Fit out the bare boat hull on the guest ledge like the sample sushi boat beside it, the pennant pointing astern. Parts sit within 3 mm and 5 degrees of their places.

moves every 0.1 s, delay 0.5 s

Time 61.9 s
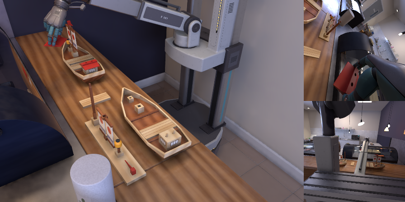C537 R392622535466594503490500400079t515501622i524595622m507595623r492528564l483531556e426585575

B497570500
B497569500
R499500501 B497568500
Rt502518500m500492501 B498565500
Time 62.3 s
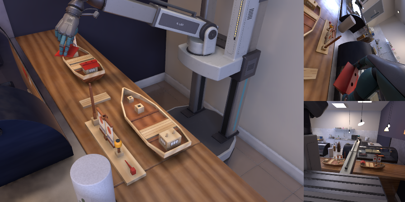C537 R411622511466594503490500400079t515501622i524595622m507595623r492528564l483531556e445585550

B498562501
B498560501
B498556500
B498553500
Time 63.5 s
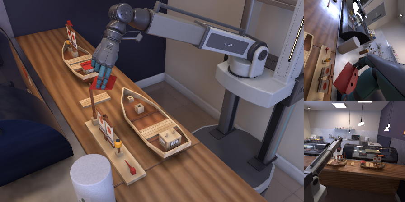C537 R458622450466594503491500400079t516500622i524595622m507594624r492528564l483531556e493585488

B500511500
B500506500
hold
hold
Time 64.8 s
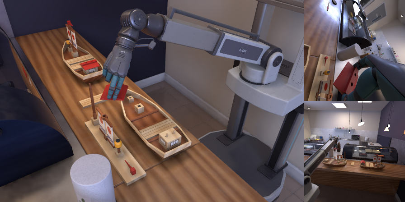C537 R468622436466594503491500400079t516500622i524595622m507594624r492528564l483531556e505585473

R536519495501520500500
R535520495501519500500
R534521495500519500500
R534523496500520500500
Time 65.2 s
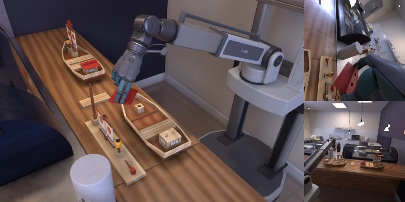C537 R477626435467594509474500404079t515500622i524595622m507594624r492528564l483531556e517589470

R535527496500520499500
R534530495500519499500
R532535496501518500500
R528537497501516500500
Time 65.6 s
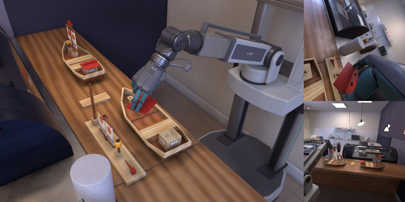C537 R493634433471594518447500415079t515500622i524595622m507594624r492528564l483531556e537596464

R518532498500510499500
R508524499500505499500
R501513500
hold
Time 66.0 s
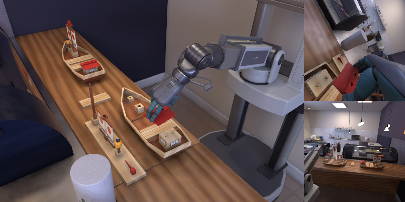C537 R508646431477594525425499434079t515500622i524595622m507594624r492528564l483531556e554606457

R499500500
hold
Rt499519500
R499501500
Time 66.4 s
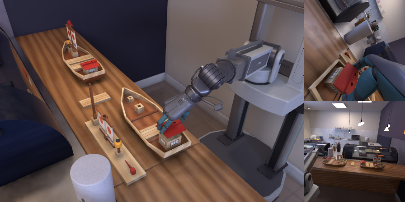C537 R517659430482594529415500447079t515500622i524595622m507594624r492528564l483531556e563618452

R498501499500499501500
R498502499
R499502499499499501500
R499503500
R499504500t502519500
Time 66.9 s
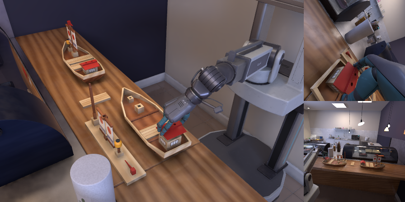C537 R517660430482594529415500448079t515500622i524595622m507595624r492528564l483531556e563619452

R498505500
R499504500
R499504501
R499505501
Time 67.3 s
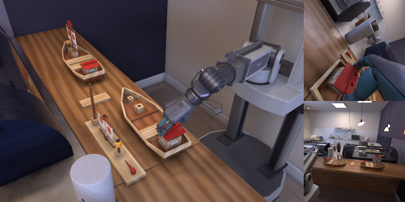C537 R517661429480594529415499447079t514500622i524595622m507595624r492528564l483531556e563620452

R499505500
R499505500
R499505500
R499504501
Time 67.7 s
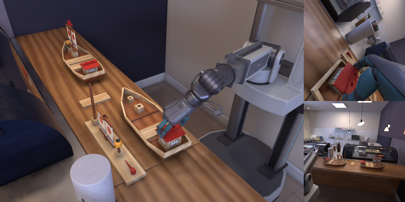C537 R517663429480594528416498447079t515500622i524595622m507595624r492528564l483531556e563621452

R499503501
R499503500
hold
R499500500
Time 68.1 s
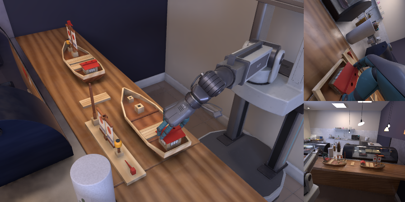C537 R517665429480594528416498446079t515500622i524595622m507595624r492528564l483531556e563623452

hold
hold
hold
hold
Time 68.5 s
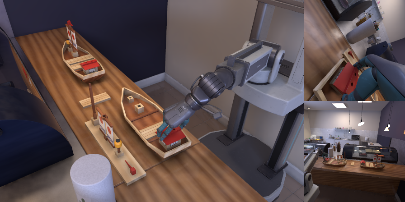C537 R517666429480594528416498446079t514500622i524595622m507595624r492528564l483531556e563624452

hold
Rt502518500m499493499
R498501501t501509501i500496501m500497500
Rt499500500i500501500m501500500r500500501
Rt500499500m501501501r500499500
Ri500501500r500500499
Rt500499500i500501500m500501500r500500499
Rt500499500i500501500m500502500
Rt500494500i500505498m500506500r500500501l500500501
Rt500493500i499508497m499507499r499501506l500500506
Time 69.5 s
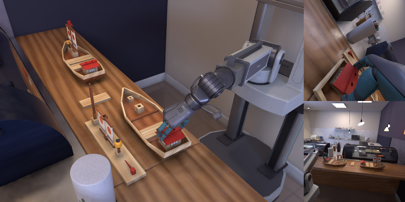C537 R517666429480594528416498446082t515499622i524596621m507595624r492528565l483531556e563624452

Ri500506498m499506499l500499507
Ri500502499r499502510l500501510
Rl500500504
Rr500502505l500500503
Rr500501502l500501502
Rr500501502l500501505
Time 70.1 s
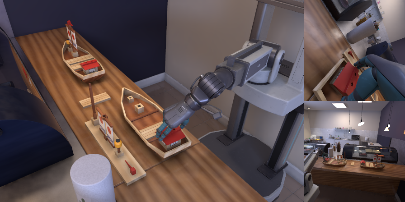C537 R517666429480594528416498446093t515493622i524601620m507601624r492528566l483531558e563624452

hold
Rl500501502
Rl500501502
hold
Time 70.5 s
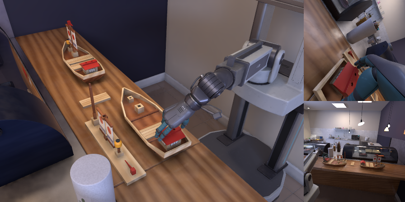C537 R517666429480594528416498446093t515491622i524603619m506604623r492531576l483531566e563624452

hold
R499491501t500502500i500499501m500499500l500500501
R498481500500499500500t500505500i500496502m500496500
R492473499500495500500t500509500i500493503m500492500
R484472498500491499500t500510500i500491503m500490500
R476479497499486499500t500511500i500490503m500489500
R471488496498483499500t500511500i500489502m500490500
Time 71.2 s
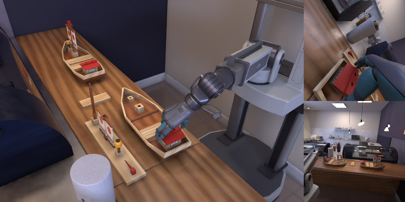C537 R517666429480594528416498446093t515491622i524603619m506604623r491531579l482532570e563624452

R469495497499482499500t500511500i500489501m500489500
R469498497499482499500t500509500i500489501m500489500
R469500497499482498500t500506500i500490500m500489500
R470501497498482498500t500505500i500491500m500495500
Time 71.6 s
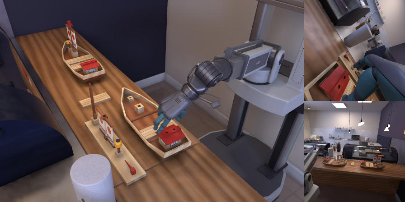C537 R512655429478594527421499439080t515500622i524595622m506595623r491531579l482532570e560616453

R470503497498481498500t500505500m500494500
R469504497499481499500t500506500i500501500
R469505497499482499500t500500499i500499500
R470506497499482498500t500501500
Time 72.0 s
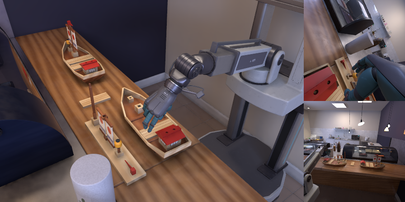C537 R500653427474595519440499420055t515512622i524582623m506582623r491531579l482532570e546612458

R470508497500482498500t500501500
R470510497500482499500
R471513497500483499500t500500499
R473515497499484498500t500502500
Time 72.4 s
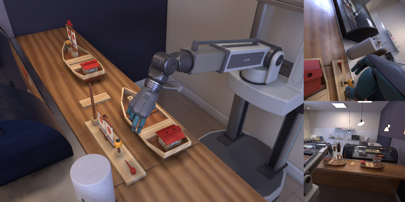C537 R487654425472595510464500407042t515518622i524576623m506575623r491531579l482532570e529612461

R481516498500488499500
R488515499500493500500
R495510500
hold
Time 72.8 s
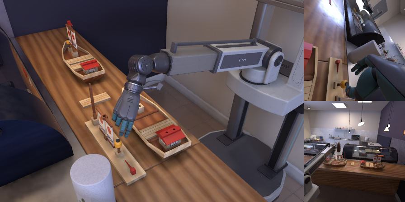C537 R474658424472596503490500400041t515519622i524575623m506575623r491531579l482532570e510614463

R500500500500500500500
hold
hold
hold
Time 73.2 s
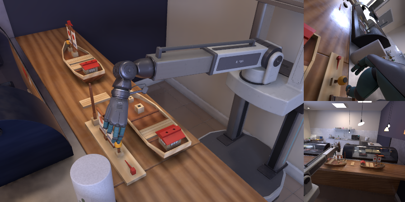C537 R467664423474596499505500400039t515520622i524575623m506575623r491531579l482532570e497620463

R501505502
R503511503499500499500
R503515503
R501517502
R500516501
R500512501
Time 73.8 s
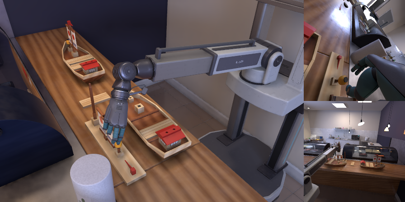C537 R467665423473596499505500400039t515521622i524575623m506575623r491531579l482532570e497621463

R500506500
hold
hold
hold
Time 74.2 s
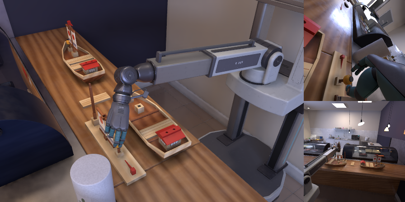C537 R468671424474597498505499400039t515521622i524575623m506575623r491531579l482532570e498626464

Rt500504500i500493500m500495500
Rt500507500i500492500m500492500
Rt500510500i500491500m500494500
Rt500505500i500493500m500493500
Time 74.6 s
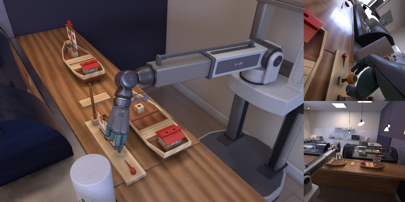C537 R468674424474597498505499400039t515521622i524575623m506575623r491531579l482532570e498628464

Rt500504500m500495500
Rt500502499m500498499
Rt501508497i499496499m500498498r500499497l500500499
Rt501513496i499494499m500496498r500499496l501499496
Rt501513496m500495498
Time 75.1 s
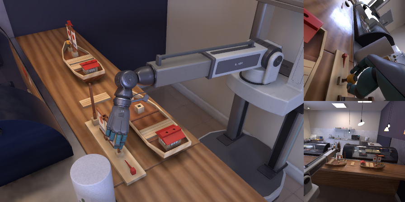C537 R468674424474597498505499400024t515528622i524566623m506568623r491531579l482532570e498628464

Ri499492498m500494498r500499496l502499496
Rr500499496l502500496
Rr500499496l501500496
Rr500499496l501499496
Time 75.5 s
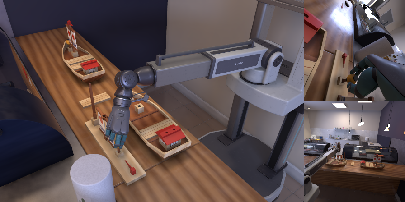C537 R468674424474597498505499400021t515529622i524564623m506566623r491531578l482532570e498628464

R499495501t502512496r500499496l500499496
R499486501r500499496l500500496
R499473501500501501500r500499496
R499459501r500499496
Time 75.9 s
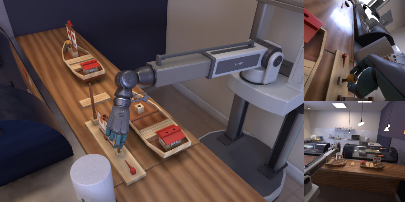C537 R468674424474597498505499400020t515529622i524564623m506565623r492530573l484531564e498628464

R500451509501505500500
R501448522501514500500r500500497l500500499
R502455534500521500500
R503467540500526500500
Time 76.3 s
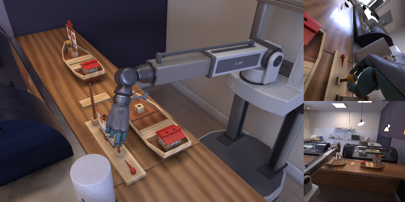C537 R468670424474597498505499400020t515530622i525564623m506565623r492529569l483531559e498626464

R503477544500528500500r500501497l501500500
R503484545501529500500
R502490545501528500500
R502494545501528500500
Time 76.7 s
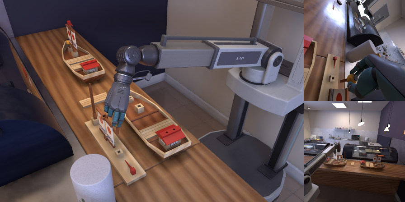C537 R469649430474596502491500400020t515530622i525564623m506565623r492528566l483531557e501609467

R503498545501529500500
R503500545501529500500
R502504545501529500500
R502508546501529500500
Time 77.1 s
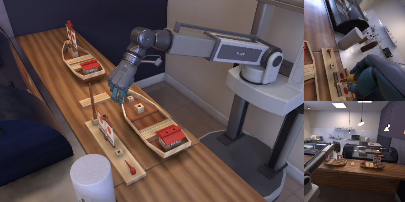C537 R471640449477597512452500412020t515530622i525564623m506565623r492529564l483531556e512600479

R502513545501528499500
R502518546501528499500
R501524543501527500500
R502532536502523500500
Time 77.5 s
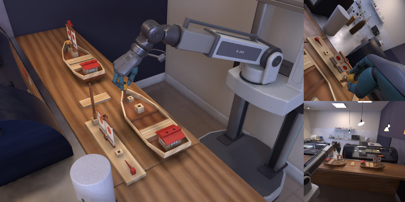C537 R473639469484597520421499439020t515530622i525564623m506565623r492529564l483531556e521599487

R501534526501517499500
R500528514501509500500
R499519505501504500500
R500509501
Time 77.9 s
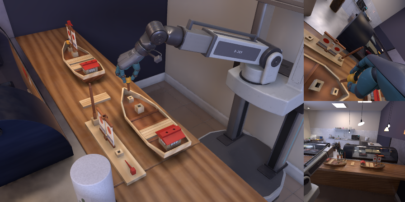C537 R475645488494597524403500476020t515530622i525564623m506565623r492529564l483531556e525603494

hold
hold
hold
hold
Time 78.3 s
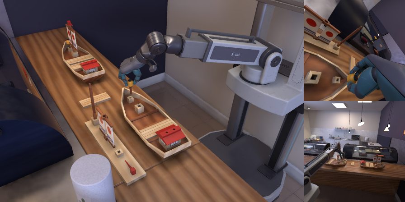C537 R476657498499597526400500497020t515530622i525564623m506565623r492529564l483531556e526614498

hold
R499501499499500500500
R499501498
R500500497498499501500
R500500497498499501500
R500500498498500500500
R499501498498500500500
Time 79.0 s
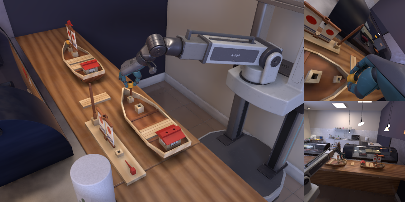C537 R476658498499597526400500497020t515530622i525564623m506565623r492529564l483531556e526616498

R499501498498500501500
R499502499
R498503500499500500500
R497504501
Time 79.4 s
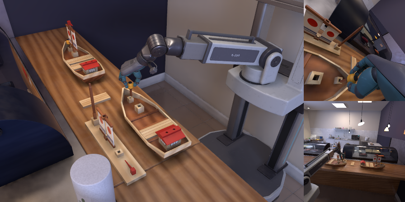C537 R476658497498597523400499497020t515530622i525564623m506565623r492529564l483531556e527616498

R497504502
R497504502
R498504501
R499504500
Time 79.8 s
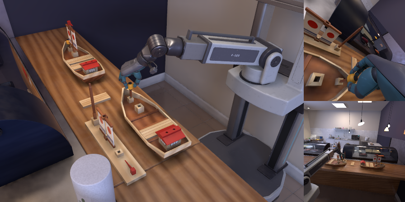C537 R476659496497598521400498497020t515530622i525564623m506565623r492529564l483531556e527616499

R500504500
R500505499
R500506499
R499506500
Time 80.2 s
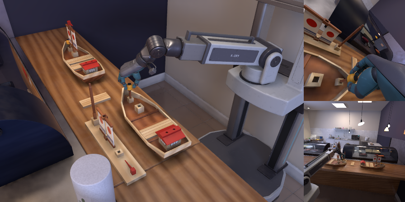C537 R475660497498598521400498497020t515530622i525564623m506565623r492529564l483531556e526617499

R499505500
R499505500
R499505500t503512496i498492498
R499504500
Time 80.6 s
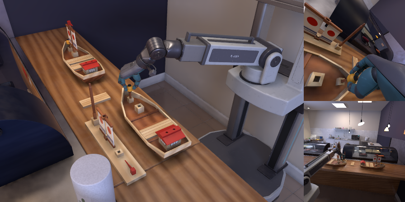C537 R475662497498598521400498497020t515530622i525564623m506565623r492529564l483531556e526619499

R500504500
R500504500
hold
R499500500
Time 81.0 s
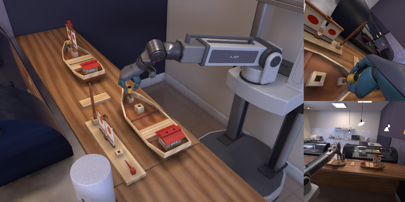C537 R475664497498598521400498497020t515530622i525564623m506565623r492529564l483531556e526621499

hold
hold
Rt500512497m500496499
hold
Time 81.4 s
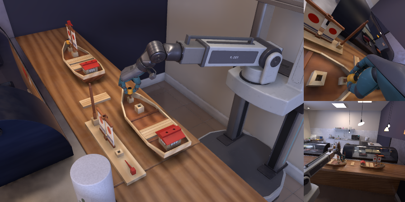C537 R475666497497598521400498497020t516529622i524564623m506565623r492529564l483531556e527622499

hold
R499500499t501510497i499494499m500496499
Rt501504499i500498500m500498500r500500499
Rt501500500i500501500m500500499r500500501
Rt500499500m500501500r499500500
Rt500499500i500501500r500500499
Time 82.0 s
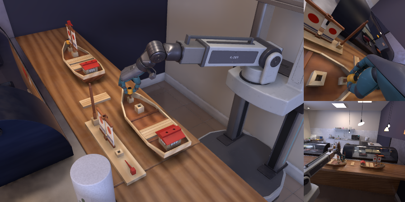C537 R475665497498598521400498497020t516529622i524564623m506565623r492529564l483531556e526622500

Rt500499500i500503500m500501500r500500499
Rt500501500i500501500m500500499
R500493500t500498500i500502500m500502500
R499483500t500494500i500506500m500505500r500500502l500500502
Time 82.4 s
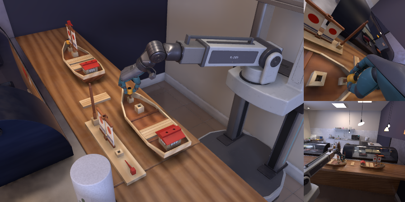C537 R475665497498598521400498497022t516529622i524565623m506566623r492529565l483531556e526622499

R492474502499504500500t500491500i500509500m500509501r499501505l499500505
R482468506498511500500t499489500i500511500m500511500r499501506l499501510
R470474511497518500500t499489500i499511500m500512500l499501507
R460487515496524500500t499488500i499512500m500512500r500501503
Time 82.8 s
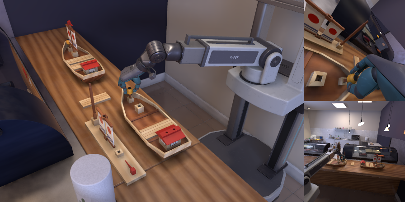C537 R475665497498598521400498497024t516528622i524567623m506567623r492529565l483531557e526622499

R455500517495528501500t500488500i500512499m500512500r500501503l500501502
R455507517495529502500t500488500i500512499m500511500r500501503l500501502
R455513518495529502500t500488500i500511498m500511500r500501503l500501502
R455517517495529503500t500490500i500509498m500510500r500501503l500501502
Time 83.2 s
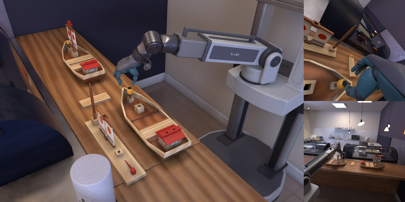C537 R470654499500598519400498507044t515518622i524577623m506577623r492529571l482531563e522613499

R455525517496529503500r500501503l500500504
R456533517496528504500
R465542514497523504500l500500503
R477547509498515503500
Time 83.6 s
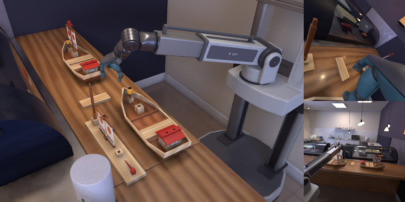C537 R452654506504599510411499546072t515504622i524591623m506591623r492531574l482532566e502610498

R489543504499508501500
R496531501
R499518500
R501507500
